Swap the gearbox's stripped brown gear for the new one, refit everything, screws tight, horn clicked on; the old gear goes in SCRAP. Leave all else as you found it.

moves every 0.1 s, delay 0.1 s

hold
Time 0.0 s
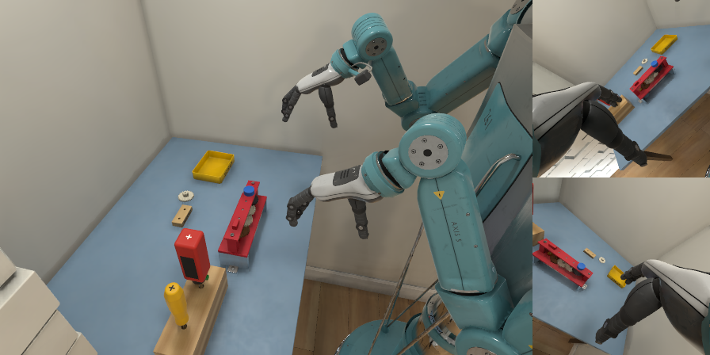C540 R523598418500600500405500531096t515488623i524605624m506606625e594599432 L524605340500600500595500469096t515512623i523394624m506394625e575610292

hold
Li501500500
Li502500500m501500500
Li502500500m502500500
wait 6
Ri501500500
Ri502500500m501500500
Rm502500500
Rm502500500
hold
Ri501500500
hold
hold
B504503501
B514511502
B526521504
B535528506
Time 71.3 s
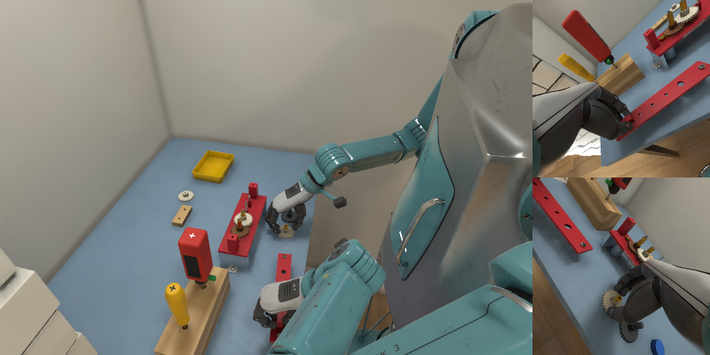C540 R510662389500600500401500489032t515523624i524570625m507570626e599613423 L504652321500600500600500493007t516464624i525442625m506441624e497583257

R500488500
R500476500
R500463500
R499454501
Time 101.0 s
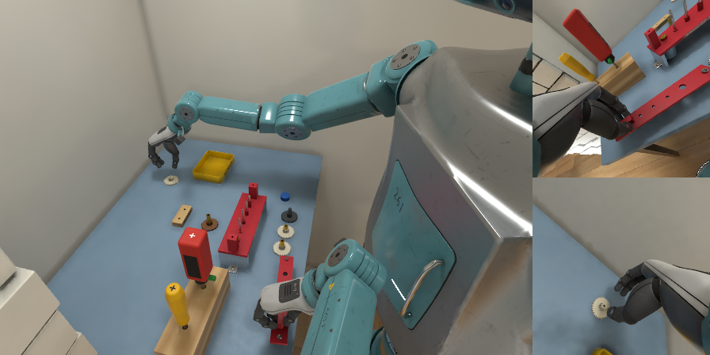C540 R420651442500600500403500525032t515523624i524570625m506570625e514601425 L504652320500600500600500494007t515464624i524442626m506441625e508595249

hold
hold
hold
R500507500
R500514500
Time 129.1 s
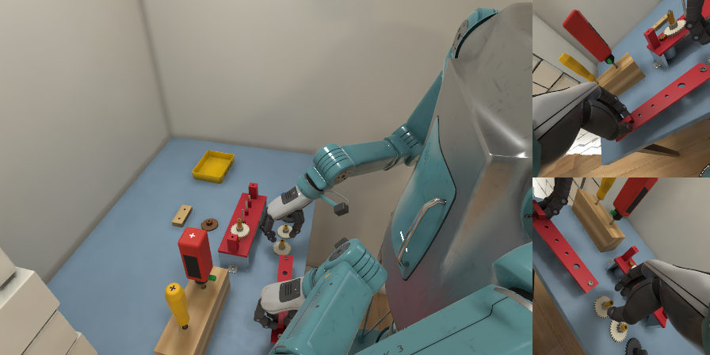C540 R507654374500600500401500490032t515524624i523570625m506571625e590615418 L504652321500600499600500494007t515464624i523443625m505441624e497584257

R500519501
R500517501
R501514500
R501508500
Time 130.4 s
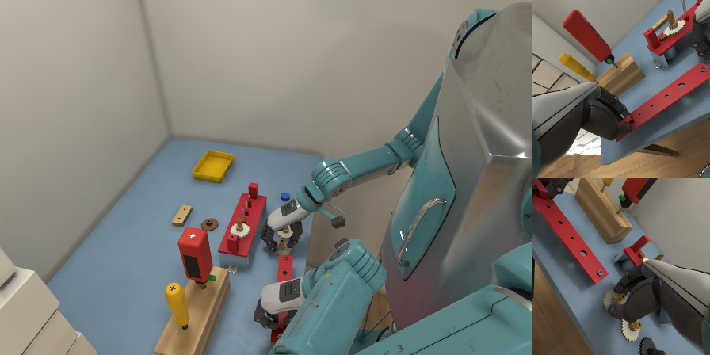C540 R507662375500600500401500490021t515529624i523565625m506565625e592616417 L504652321500600499600500494007t515464624i523443625m505441624e497584257

Rt500503500i500496500m500496500
Rt500503500i500496500m500496500
Rt500503500i500496500m500496500
Rt500503500i500495500m500496500
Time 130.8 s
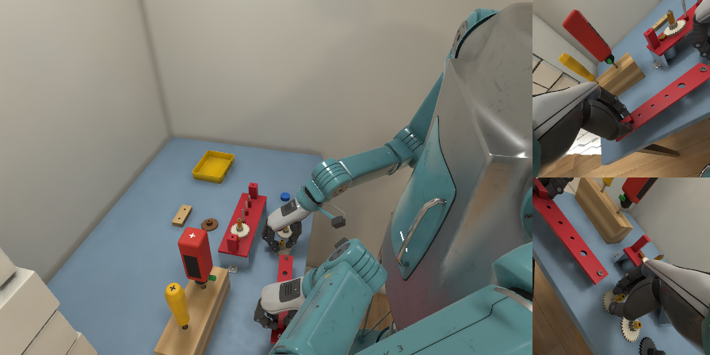C540 R507662375500600500401500490013t516532624i523560625m506560625e592616417 L504652321500600499600500494007t515464624i523443625m505441624e497584257

Rt499504500m500496500
hold
Rt500502499m500499499
Rt501507498i499497499m500498499
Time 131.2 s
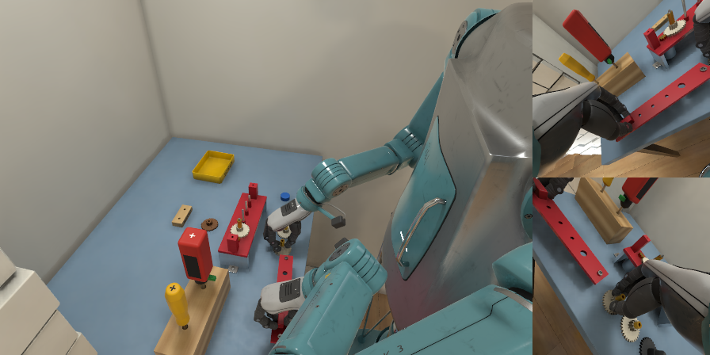C540 R507662375500600500401500490009t515534624i524557626m506557625e592616417 L504652321500600499600500494007t515464624i523443625m505441624e497584257

Rt501511496i499495498m500495497 Lt501487496m500503499
Rt501511496
Rt501511497i499494498m500493498
hold
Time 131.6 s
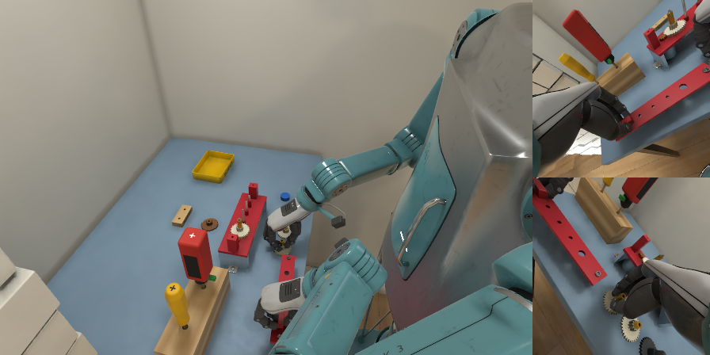C540 R507662375500600500401500490006t516536624i523556625m507557625e592616417 L504652321500600499600500494008t514464624i523443625m505441624e497584257

hold
Rt501511496m499494497
hold
hold
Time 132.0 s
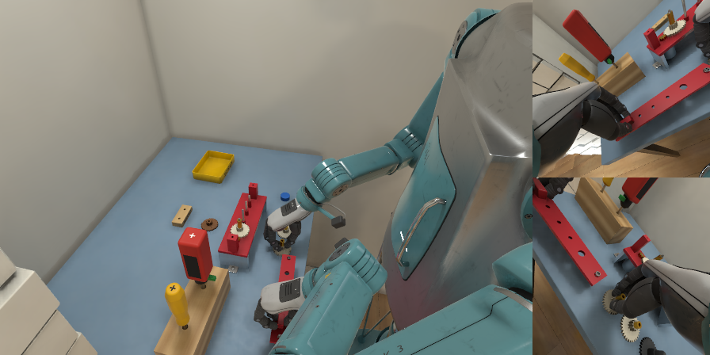C540 R507662375500600500401500490006t516536624i523556625m506556625e592616417 L504652321500600499600500494008t514464624i523443625m505441624e497584257

hold
hold
R500498500
R500487500
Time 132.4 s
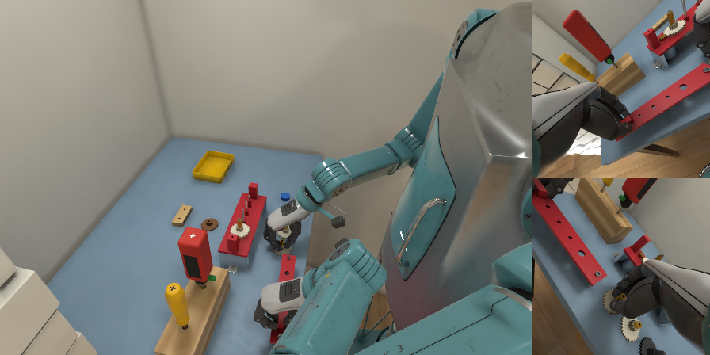C540 R507662375500600500401500490005t516536624i523556625m506556625e592616417 L504652321500600499600500494008t514464624i523443625m505441624e497584257

R500473500
R500458500
R498449500e484497506
R493447503e475496505
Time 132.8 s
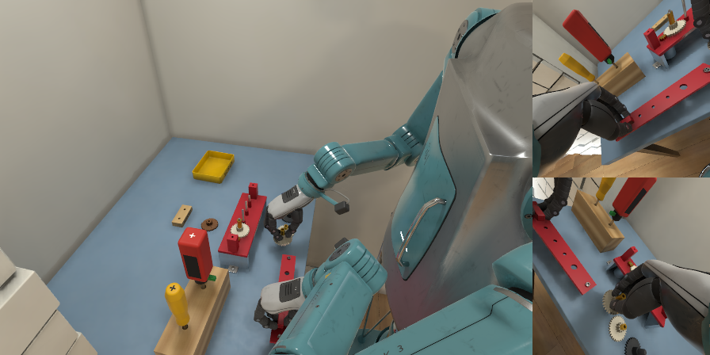C540 R507646375500600500401500490005t516536624i523556625m506556625e588615419 L504652321500600499600500494008t514464624i523443625m505441624e497584257

R486452506e469495503 Lt503487496i499509497
R470470512
R456488517t499511497
R454498518
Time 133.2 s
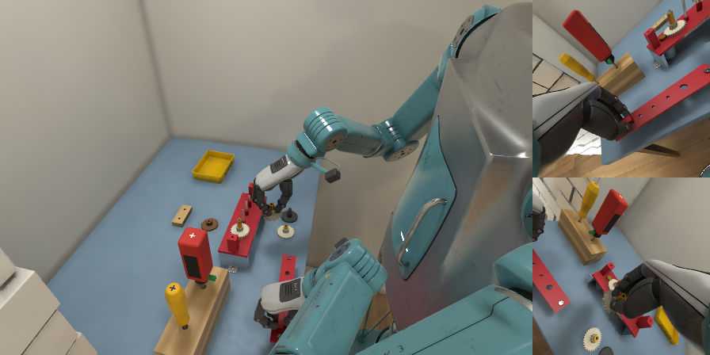C540 R495633379500600500401500490005t516536624i523556625m506556625e574612420 L504652321500600499600500494008t515464624i524443625m505441624e497584257

R460500516
R474504511
R486508506
R495507503
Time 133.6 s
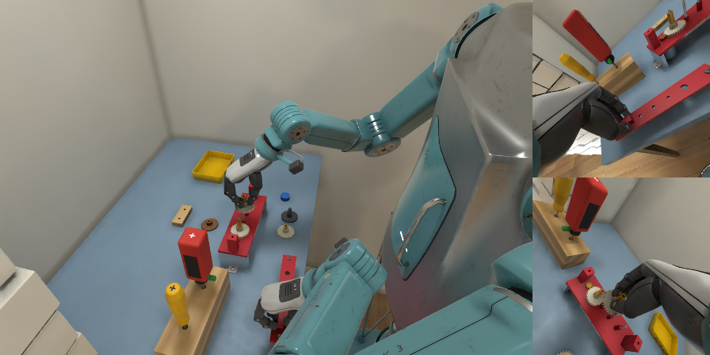C540 R483634384501600500401501490006t516536624i523556625m506557625e567610420 L504652321500600499600500494007t515464624i524443625m505441624e497584257

hold
hold
R500500500
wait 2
R500501500
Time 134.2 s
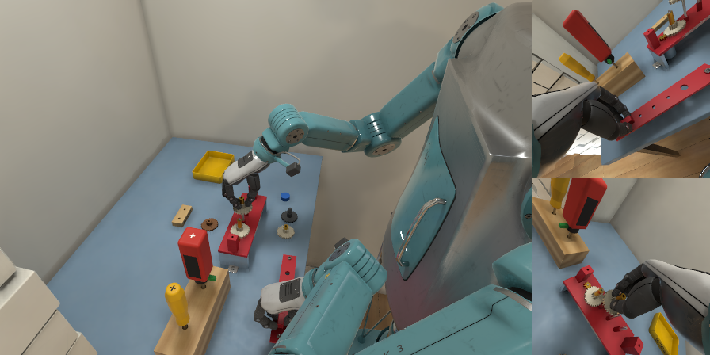C540 R482635384500600500401500490006t516536624i523556625m506557625e567610420 L504652321500600499600500494007t515464624i524443625m505441624e497584257

R500503499500500501500
R500506499501500501500
R500506500501500501500
R500506500
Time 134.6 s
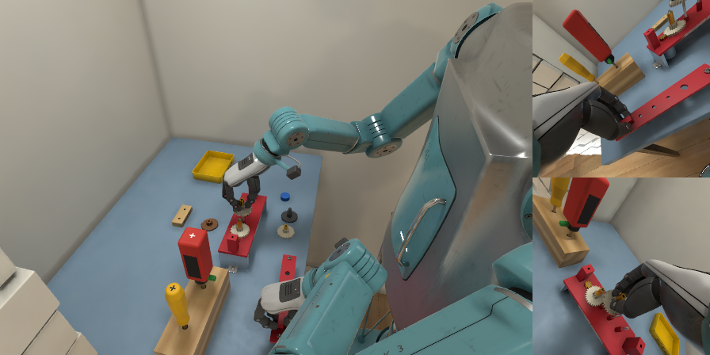C540 R482637384499600501401499490006t516536624i523556625m506557625e568610419 L504652321500600499600500494007t515464624i524443625m505441624e497584257

R500506500
R500506500
R500506500
R500506500
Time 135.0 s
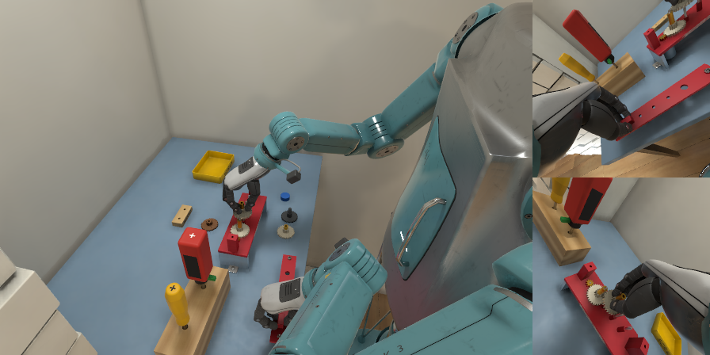C540 R482639384499600501401499490006t516536624i523556625m506556625e569611419 L504652321500600499600500494007t515464624i524443625m505441624e497584257

R500506500
R500506500
R500506500 Lt504486496m500504498
R500505500
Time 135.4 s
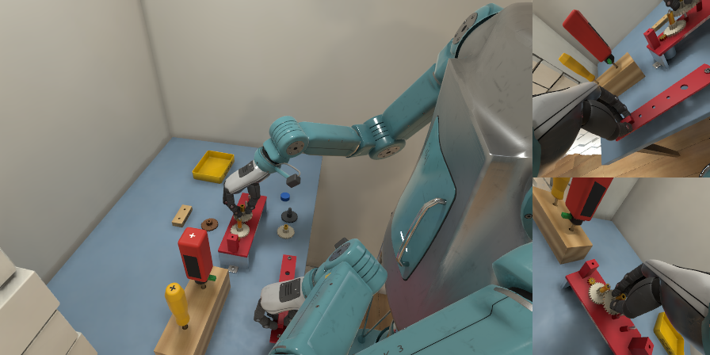C540 R482642384499600501401499490006t516536624i523555625m506556625e570611419 L504652321500600499600500494007t515464624i524443625m505441624e497584257

R500505500
R500506500
R500506500
R500506500
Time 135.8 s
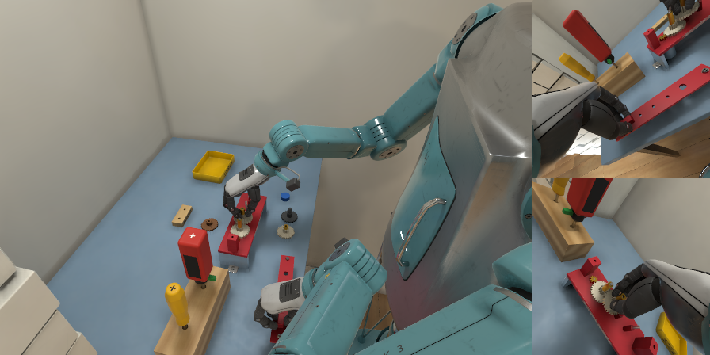C540 R482644384499600501401499490006t515536624i523555625m506556625e570611419 L504652321500600499600500494007t516464625i524443625m506441624e497584257

R500506500
R500504500
hold
hold
Rt500508498i500497499m500496498
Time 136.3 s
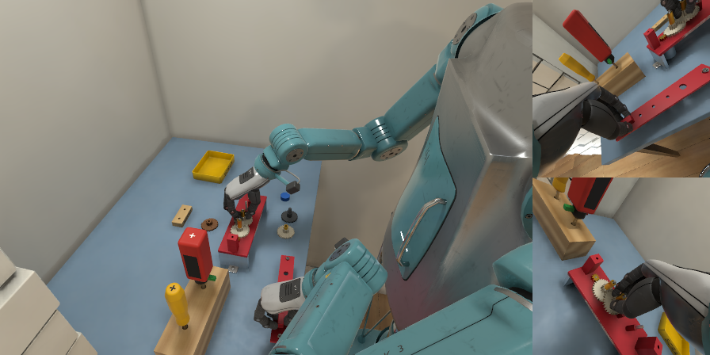C540 R482646384499600501401499490005t515536624i523555625m506556625e571612418 L504652321500600499600500494007t516464625i524443625m506441624e497584257

R500501500t500502500i500499500m500499500
Rt500499500i500501500m500501500
Rt500499500i500502500m500501500
Rt500498500i500502500m500502500
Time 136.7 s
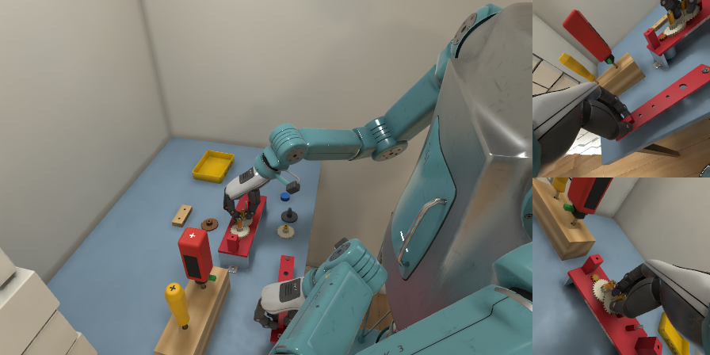C540 R482646384499600501401499490009t515534624i524557625m506558625e571612418 L504652321500600499600500494007t516464625i524443625m506441624e497584257

Rt500498500i500503500m500503500
Rt500494500i500508500m500507500
Rt500487500i501515500m500512500
Rt500486499i500515499m500509500
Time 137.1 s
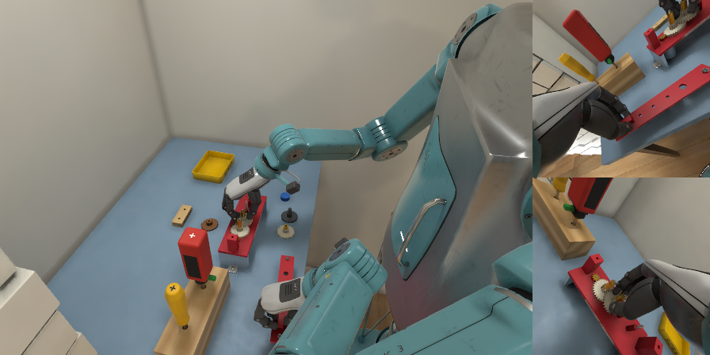C540 R482646384499600501401499490022t515528624i524565625m506565625e571612418 L504652321500600499600500494007t516464625i524443625m506441624e497584257

Rt500491500i500509500
Rt500499500i500501500
Rt500503500i500497501
Lt502487496i498510496
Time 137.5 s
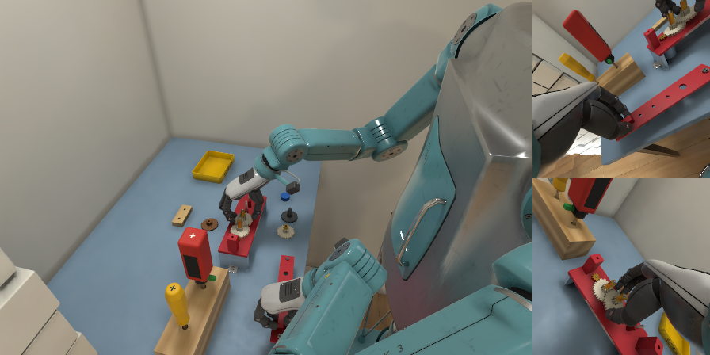C540 R482646384499600501401499490035t515521624i524572625m506570625e571612418 L504652321500600499600500494007t516464625i524443625m506441624e497584257

hold
hold
hold
R500497500
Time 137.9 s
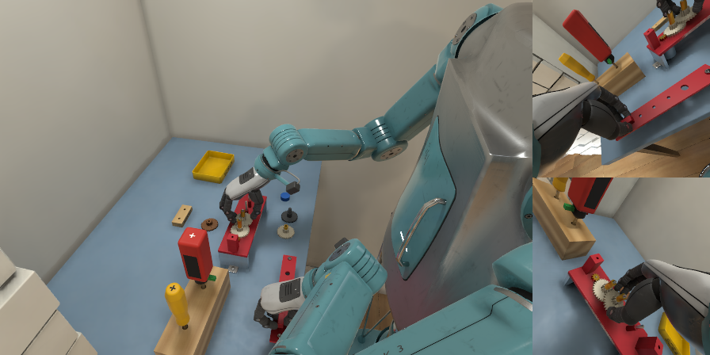C540 R482646384499600501401499490033t515523624i524570626m506570625e571612418 L504652321500600499600500494007t515464625i525443625m506441624e497584257

R500488500
R500478500
R500471500
R505470501
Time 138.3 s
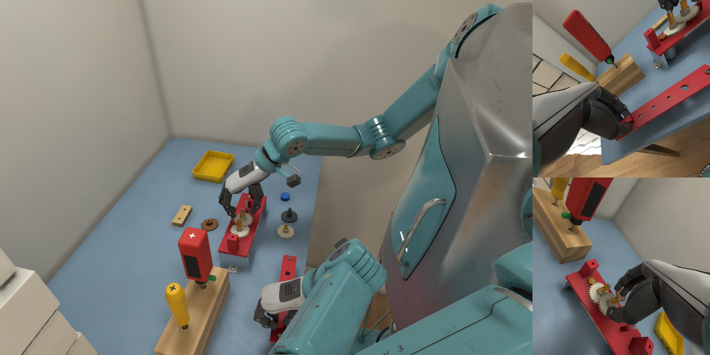C540 R482638384499600501401499490033t515523624i524570626m506570625e569610419 L504652321500600499600500494007t515464625i525443625m506441624e497584257

R521480503
R536491506
R546497507499500499500
R548501507
